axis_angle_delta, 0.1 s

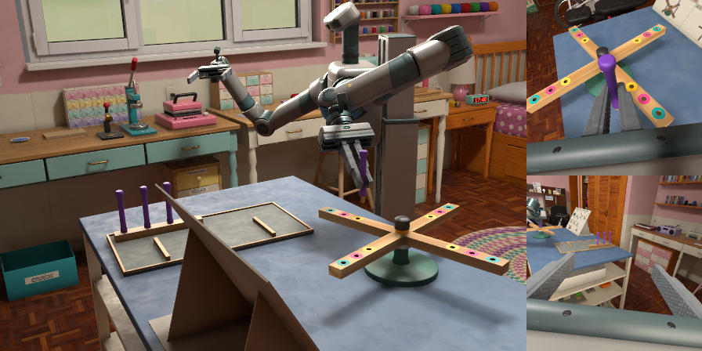R 617 -166 292, 13 99 -10, 99 -13 -5, 128. L 118 830 158, -21 79 -58, 97 26 0, 13. Base. Camera 292 2028 548, 5 -95 -29, -100 -4 -4

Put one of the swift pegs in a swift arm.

right position: 0.0 0.0 0.0; rotation: -0.78 -0.63 0.01 0.1
left position: 0.8 0.6 -0.1; gripper: 0.0
base: 0.0 0.0 0.0
